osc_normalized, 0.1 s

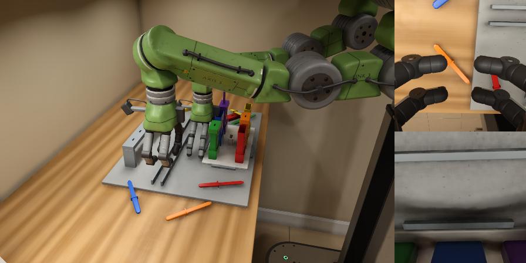R 492 -5 8, 0 0 -100, -1 -100 0, 126, tips 18 -101 127, 18 102 129, -18 102 129, -18 -102 129. L 513 298 138, 0 0 -100, -1 -100 0, 24, tips 18 20 131, 18 -20 130, -18 -20 130, -18 20 131. Base. Camera 297 865 549, 21 -85 -49, -97 -24 0

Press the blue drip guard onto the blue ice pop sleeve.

[0.010, -0.001, 0.007, 0.000, 0.000, 0.000, -1.00, 0.000, 0.000, 0.000, 0.000, 0.000, 0.000, 0.000, 0.000, 0.000, 0.000, 0.000, 0.000, 0.000, 0.000, 0.000, 0.000, 0.000, 0.000, 0.62, 0.000, 0.000, 0.000, 0.000, 0.000, 0.000, 0.000, 0.000, 0.000, 0.000, 0.000, 0.000, 0.000, 0.000, 0.000]
